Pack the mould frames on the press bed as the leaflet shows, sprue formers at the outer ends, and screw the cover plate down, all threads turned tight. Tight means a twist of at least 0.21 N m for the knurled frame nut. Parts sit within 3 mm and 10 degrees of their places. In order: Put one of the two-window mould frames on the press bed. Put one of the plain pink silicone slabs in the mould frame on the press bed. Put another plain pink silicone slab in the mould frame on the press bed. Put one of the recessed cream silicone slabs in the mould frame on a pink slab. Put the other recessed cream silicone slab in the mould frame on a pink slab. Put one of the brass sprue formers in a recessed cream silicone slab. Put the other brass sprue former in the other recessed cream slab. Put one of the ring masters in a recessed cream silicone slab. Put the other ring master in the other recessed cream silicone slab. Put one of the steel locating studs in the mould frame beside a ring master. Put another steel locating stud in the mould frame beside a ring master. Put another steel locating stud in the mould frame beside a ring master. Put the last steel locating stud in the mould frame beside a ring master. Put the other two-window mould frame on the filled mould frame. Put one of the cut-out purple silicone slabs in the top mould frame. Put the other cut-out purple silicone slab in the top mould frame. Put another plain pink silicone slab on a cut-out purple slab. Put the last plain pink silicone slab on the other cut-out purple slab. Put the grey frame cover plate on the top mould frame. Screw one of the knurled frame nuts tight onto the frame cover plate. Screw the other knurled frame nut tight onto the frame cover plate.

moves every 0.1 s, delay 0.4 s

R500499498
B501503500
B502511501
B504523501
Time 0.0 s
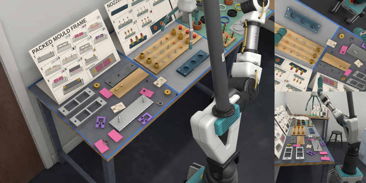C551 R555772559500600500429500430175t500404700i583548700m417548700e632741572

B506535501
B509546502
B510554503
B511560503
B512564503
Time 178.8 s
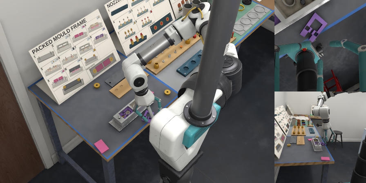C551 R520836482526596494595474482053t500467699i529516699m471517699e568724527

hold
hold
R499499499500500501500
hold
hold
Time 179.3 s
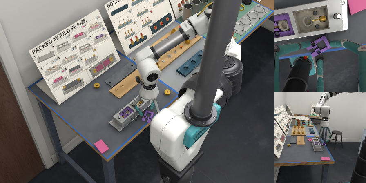C551 R516837493502600500599498512053t500467699i529516699m471517699e583720527

R501503499
R501507499
R501510499
R500510499
R500509499
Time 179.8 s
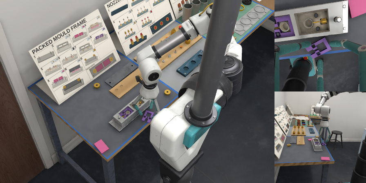C551 R515837494500600500599500515053t500467699i529516699m471517699e584720527

R500507499
hold
Rt500500501
Ri501500501
hold
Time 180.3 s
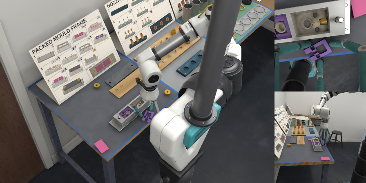C551 R515841494500600500599500515053t500467699i529516699m471517699e583722527

Ri501500501
Rt500503500i499499501m502499500
Rt500508500i494496500m507496500
Rt500512500i490494500m510495500
Rt500512500i490494500m510495500
Rt500502499i499499499m502498499
Rt500506497i494495497m507494497
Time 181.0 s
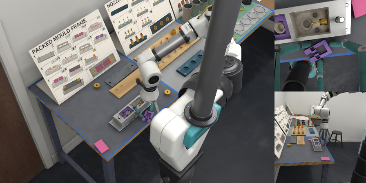C551 R515842494500600500599500515053t500468700i528517699m471516699e583722527

Rt500507497i492494497m509493496
R501500498i492496498
R501498498m509494498
R501495498
R500490498500499499500
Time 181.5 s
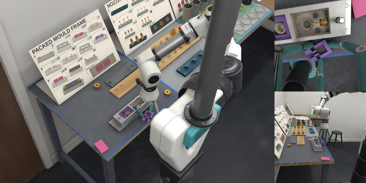C551 R515842494499600500599500515044t500473699i525515699m475515700e583722527

R499481499500495500500
R498473499501488499500
R498473500502476500500e504484501
R497478499503465500500e499484502
R497484500503457500500e499485502
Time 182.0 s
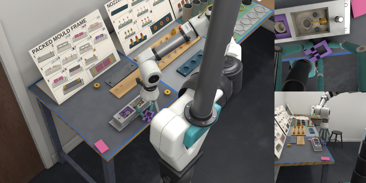C551 R515840494500600500599500515042t500473699i524515699m476515699e583722527

R497486500503454500500e499487501
R496486501503453500500
R495487501503453501500
R494488502503453502500
R493490503503453502500
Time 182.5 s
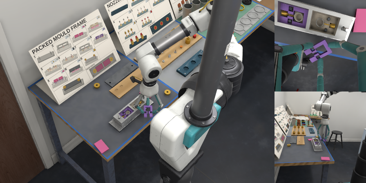C551 R514831494499600503583499556042t500474699i524515699m476515699e583716527

R492491504503452503500e508489499
R491493504502452503500e506488499
R490494505502452503500
R489496506501453504500e513499497
R489498507501453504500e515503497
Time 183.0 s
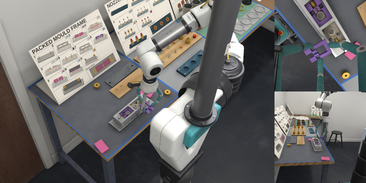C551 R512826496494600506527496596042t500474699i524515699m476515699e584711528

R489499507500453504500e514505497
R489500507500452504500e508503498
R488501507499453504500e503502499
R488502507499453504500e500502500
R489502507498455504500e496504500
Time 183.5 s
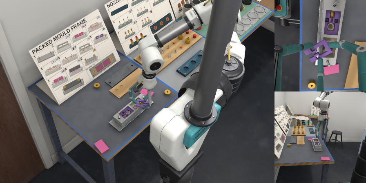C551 R507825499486599501458494590042t500474699i524515699m476515699e587708527

R490505505498462503500e494505501
R492507504499472503500e492504501
R494506502500484502500e495504501
Re498502500
hold
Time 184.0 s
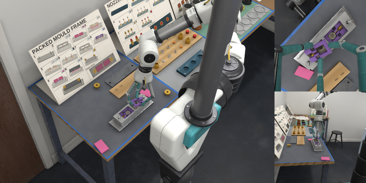C551 R502826501485598488410491543042t500474699i524515699m476515699e587709527

Rt500506499m509493497
hold
hold
R502499499
R503499499
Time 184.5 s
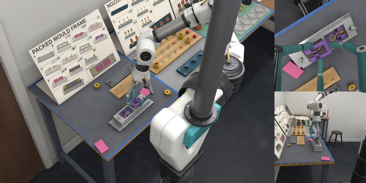C551 R500828502485598485404489525042t500474699i524515699m476515699e584710528

R504500500
R503500500499500500500
R502502500
R501503499
R501504499
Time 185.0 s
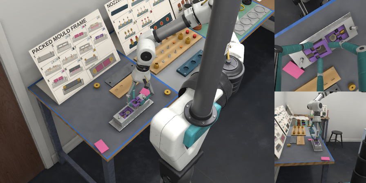C551 R500828503485598485404489525042t500473699i524514699m476514699e585710528

R501503499
R501502500
hold
R501501500
hold
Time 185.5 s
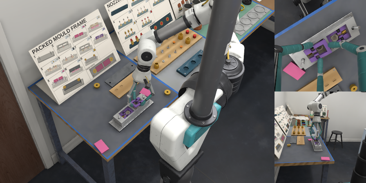C551 R501829503485598484404490525042t500473699i524515699m476514699e585711527

R501500499
Ri493494499
hold
Rt500505499i494496499m506495498
Rt500502500i498499499m502498500
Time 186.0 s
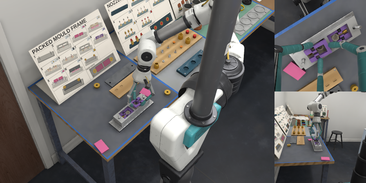C551 R501830503485598484404490525042t500473699i525515699m476514699e585711527

Rt500499500i500501499m499500500
Ri501501499m499500500
Rt500498500i502501500m498501500
Rt500498500i503502500m497501500
Rt500497500m496501500
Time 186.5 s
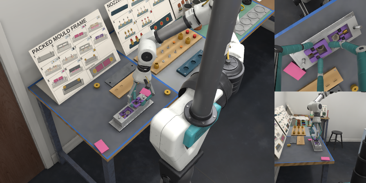C551 R501830503485598484404490525044t500473699i526515700m476515699e585711527

Rt500497500i501501500m496501500
Rt500497500
Rm497501501
Rt500500499m497501501
R500497498t500501500m496501501
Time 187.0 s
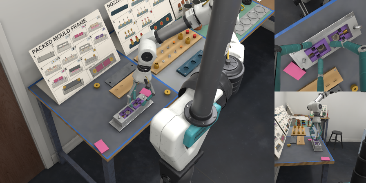C551 R501830503485598484404490525050t500470699i528517699m473516699e586711527

R500495499
R500492499
R500489499t500499500m501500500
R500491498t500498500
R499494498i501500500m502499500
hold
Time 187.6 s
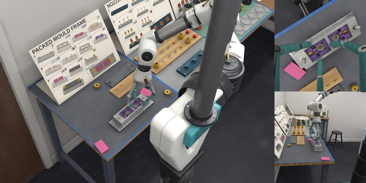C551 R502829503485598484404490525053t500469699i528517699m469517699e586711527

hold
hold
R493489490501508499500
R486480480502517498500
R475479466503528497500e477502503
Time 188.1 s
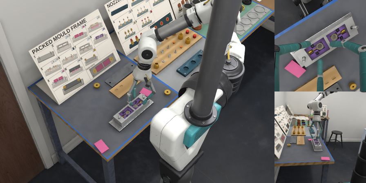C551 R501827503485598484404490525054t500467699i529517699m471517699e587710527

R468485457503537495500e465517503
R461493449503544494500e452534502
R456496445503550494500e438540498
R453498443502553494500e425537492
R452498441501555494500
